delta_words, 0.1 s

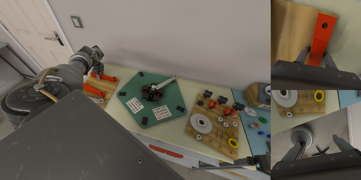R 461 508 2, 1 100 0, 91 -1 -40, 110. L -319 690 699, 0 100 0, 32 0 95, 51. Base. Head 39 52. Camera 713, 0 79 62, 100 0 0

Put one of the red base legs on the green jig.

R right 0 L right 0 close 29 B500500500
